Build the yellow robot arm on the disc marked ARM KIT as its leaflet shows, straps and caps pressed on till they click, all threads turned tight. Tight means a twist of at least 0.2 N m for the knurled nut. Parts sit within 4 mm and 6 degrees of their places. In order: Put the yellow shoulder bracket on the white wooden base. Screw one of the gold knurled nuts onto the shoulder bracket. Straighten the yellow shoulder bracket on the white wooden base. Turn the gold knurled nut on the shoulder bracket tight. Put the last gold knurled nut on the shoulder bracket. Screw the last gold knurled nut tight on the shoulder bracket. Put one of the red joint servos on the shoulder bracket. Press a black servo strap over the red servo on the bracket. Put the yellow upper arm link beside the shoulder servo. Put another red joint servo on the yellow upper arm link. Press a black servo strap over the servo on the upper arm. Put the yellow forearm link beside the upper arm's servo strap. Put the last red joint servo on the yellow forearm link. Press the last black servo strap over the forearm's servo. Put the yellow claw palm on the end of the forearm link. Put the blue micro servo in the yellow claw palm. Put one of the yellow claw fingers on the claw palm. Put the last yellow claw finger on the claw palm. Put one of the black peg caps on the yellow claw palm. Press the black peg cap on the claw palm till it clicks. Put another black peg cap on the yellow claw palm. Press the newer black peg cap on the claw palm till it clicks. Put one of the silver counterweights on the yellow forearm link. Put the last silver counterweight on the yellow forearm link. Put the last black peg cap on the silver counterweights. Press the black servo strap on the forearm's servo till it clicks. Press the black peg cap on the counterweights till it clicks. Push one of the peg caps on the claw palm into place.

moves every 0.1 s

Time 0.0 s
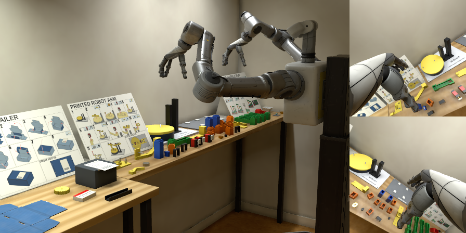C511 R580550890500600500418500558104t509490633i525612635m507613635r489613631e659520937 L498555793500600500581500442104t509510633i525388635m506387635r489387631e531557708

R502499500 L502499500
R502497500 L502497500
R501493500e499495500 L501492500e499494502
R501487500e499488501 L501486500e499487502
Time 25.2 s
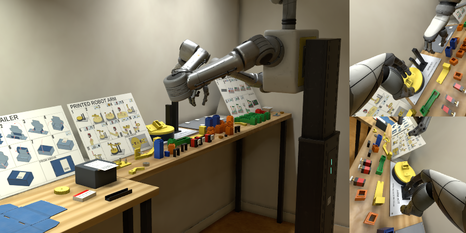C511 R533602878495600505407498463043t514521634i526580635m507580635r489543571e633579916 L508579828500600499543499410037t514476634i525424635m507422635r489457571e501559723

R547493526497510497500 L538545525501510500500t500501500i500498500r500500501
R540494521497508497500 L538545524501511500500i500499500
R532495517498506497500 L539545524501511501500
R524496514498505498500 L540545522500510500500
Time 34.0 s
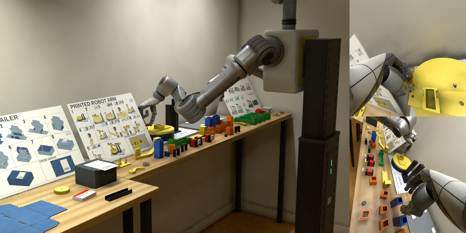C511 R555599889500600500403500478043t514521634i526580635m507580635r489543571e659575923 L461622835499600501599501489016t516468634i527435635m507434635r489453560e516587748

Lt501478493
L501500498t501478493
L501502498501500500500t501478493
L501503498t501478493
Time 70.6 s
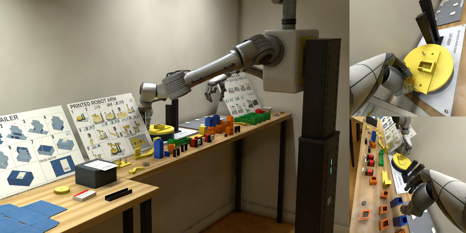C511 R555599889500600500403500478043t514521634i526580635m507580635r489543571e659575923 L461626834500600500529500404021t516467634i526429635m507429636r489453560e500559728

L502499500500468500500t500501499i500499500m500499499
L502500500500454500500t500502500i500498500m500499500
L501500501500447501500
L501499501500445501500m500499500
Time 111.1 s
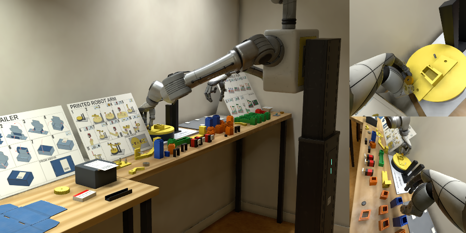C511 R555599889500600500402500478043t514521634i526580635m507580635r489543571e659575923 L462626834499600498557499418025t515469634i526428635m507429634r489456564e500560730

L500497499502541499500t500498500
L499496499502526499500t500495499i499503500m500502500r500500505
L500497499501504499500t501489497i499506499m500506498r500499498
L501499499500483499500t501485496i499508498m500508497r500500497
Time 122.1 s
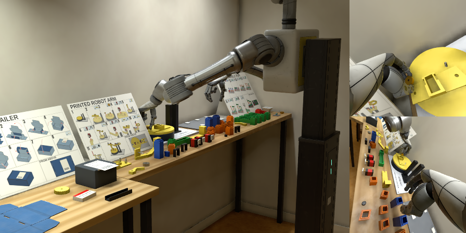C511 R555599889500600500402500478043t514521634i526580635m507580635r489543571e659575923 L461626834499600498582499442023t515468633i526429635m507430634r489455563e501564735

L501498498502557499500
L501497498502550499500t500500501i500499500m500499501r500501509
L500496499502537499500t500501501i500501500
L500497500502518499500t500496499i499504499m500502499r500500505
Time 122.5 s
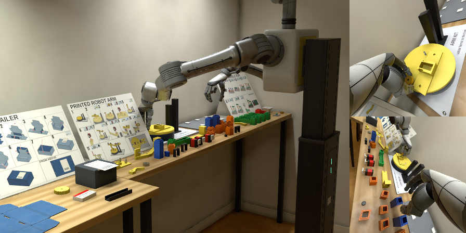C511 R555600889500600500402500478043t514521634i526580635m507580635r489543571e659575923 L461625834499600500531500405024t515469634i526428635m507429635r489457571e496548730

L501497500501496499500t501489497i499507498m500505498r500499497
L502499499500475499500t501485496i499509498m500507498r500500497
L501499499500457500500t501488496m500506498r500500497
L501499500500446501500t500488497i498509498m500507498r500500497e513541514
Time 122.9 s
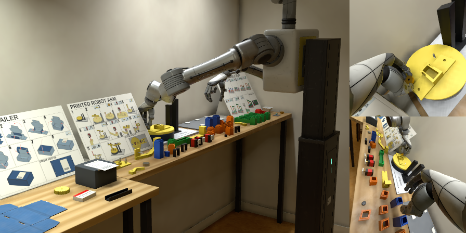C511 R555599889500600500403500478043t514521634i526580635m507580635r489543571e659575923 L461626833501600500568499427018t516465633i527429635m507431634r489456567e499555729

L502499502500442501500t500488496
L501498502500441501500t501487496i498510497r500499497
L500499500499441502500t501487496i498508498r500499497e510527551
L500499501499441501500t501486496r500499497
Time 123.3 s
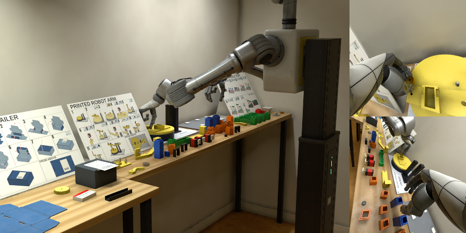C511 R555599889500600500403500478043t514521634i526580635m507580635r489543571e659575923 L461625833501600501600499505017t516467634i526431635m507435633r489455563e503569743

L500498503499440501500t501486496i498507498m500502499r500499497
L500499504499446501500t501486496i498506498e515511563
L500499503498462501500t501488497i499504499r500499499
L500498501498477501500t501489497m500502499
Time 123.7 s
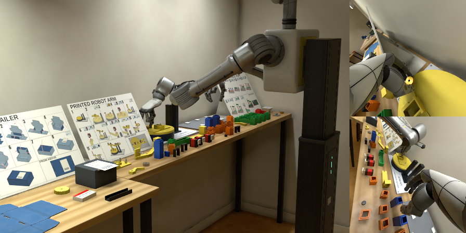C511 R555600890500600500403500478043t514521634i526580635m507580635r489543571e658575923 L461625834500600501575499566019t516468634i525432635m507433634r489454561e509575765

L500499499499489500500t501488497m499504499
Lt501488497m499506498
Lt501488497i500503499
Lt501488497m500505498
Lt501485496i499504499m500506498
L500499499t501484495m500507497
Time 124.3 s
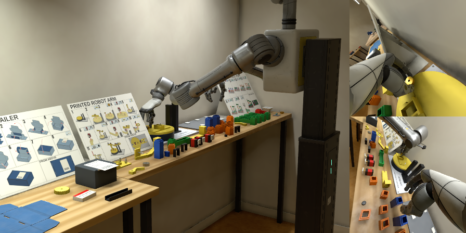C511 R555600890500600500402500478043t514521634i526580635m507580635r489543571e659575923 L461625834500600500571500570019t516468634i526432635m506433634r489454561e510575768

L500498499t501483495i499506498m500509497
L500496499t501483495
L500494499t501483495
L500492499t501483495
L500499499t501483495
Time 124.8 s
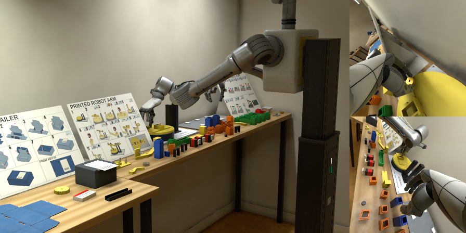C511 R555600890500600500403500478043t514521634i526580635m507580635r489543571e659575923 L461624834500600500571500570019t516468634i526433635m507433634r489454561e510575768

Lt501482495
L501501499t501483495
Lt501483495
Lt501483495
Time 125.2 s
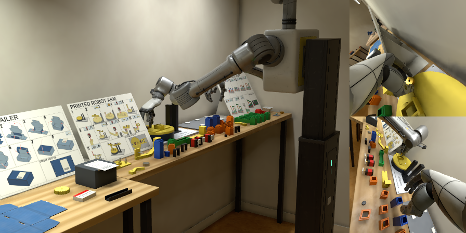C511 R555600890500600500403500478043t514521634i526580635m507580635r489543571e659575923 L461625834500600500571500570018t516468634i526432635m507434634r489454561e510575768

Lt501483495
Lt501491498i499503499m500505498
Lt500499500i500501500m500501500
Lt500501500i500499500m500499500
hold
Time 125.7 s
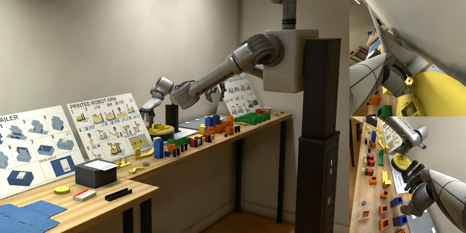C511 R555600890500600500403500478043t514521634i526580635m507580635r489543571e659575923 L461625834500600500571500570021t515470635i526432635m507433635r489454561e510575768

Lt500500499i500499500m500499500
Li500498500m500499500
Lt500503500i500496500m500496500
Lt499504500i500497500
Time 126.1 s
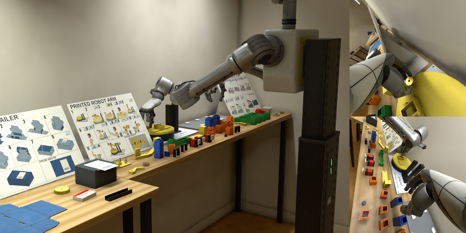C511 R555600890500600500403500478043t514521634i526580635m507580635r489543571e659575923 L461625834500600500571500570025t515471634i526429635m507430635r489454561e510575768

Lt500503500m500497500r500501501
Lt500501500i500499500m500498500r500502505
Li500499500r500503507
Lr500502507
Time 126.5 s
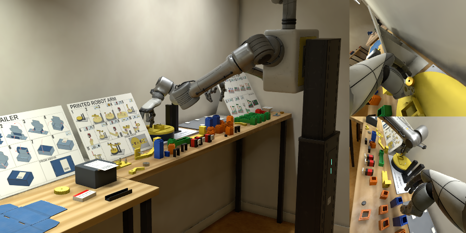C511 R555600890500600500403500478043t514521634i526580635m507580635r489543571e659575923 L461625834500600500571500570030t515473634i526427635m507427635r489456565e510576768

L501500499i500499500r500500505
Lm500499500r500500503
Lr500500502
L500499499
hold
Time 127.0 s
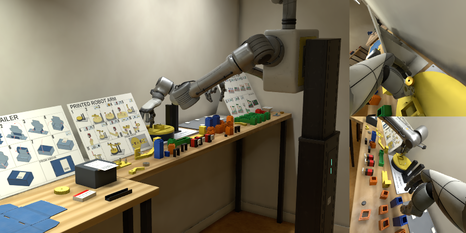C511 R555600890500600500403500478043t514521634i526580635m507580635r489543571e659575923 L461625834500600500571500570031t515473634i526426635m507426635r489457571e510576768

Lt500497500i500502500m500502500
L501499499500499501500t500496499i499500500m500501500
L501499499500504501500t500499500m500500501
L501499499500515500500t500499500
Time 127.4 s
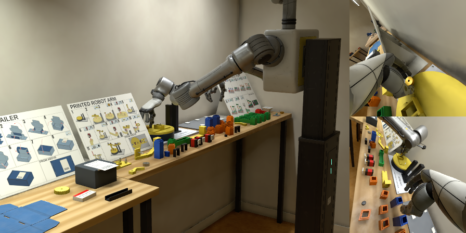C511 R555600890500600500403500478043t514521634i526580635m507580635r489543571e659575923 L461625834499600500575500567028t515471634i525426635m507426635r489457571e510576768

L500499498500530500500t500494499i500503500m500503499r500500499
L500499497500545500500t500500501i501501501m500502500r500500501e485490454
L501500497500554499500t500497500i500501500m500502500r500499500
L501500497501558499500t500502500m500500501r500500501e486479444
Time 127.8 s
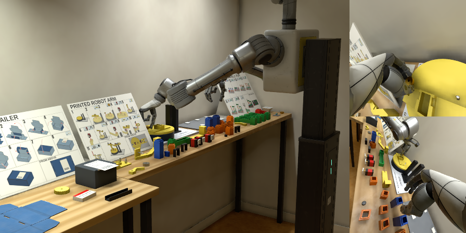C511 R555599889500600500403500478043t514521634i526580635m507580635r489543571e659575923 L461625834500600499600500504024t515469634i525428635m507429635r489456571e505572750

L501499498501559499500
L501499498501559499500
L501499498502558499500e489467465
L501498498502556499500
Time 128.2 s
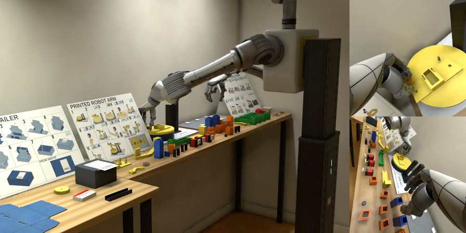C511 R555600889500600500402500478043t514521634i526580635m507580635r489543571e659575923 L462626834499600498567499426026t515471634i525428635m507428636r489457572e500560731

L500497498502550499500t500498500i501501500m500504499
L499496499502536499500t501496500i500499500
L499496499502517499500m500501499
L501498499501496499500i500501500m500502499r500500499
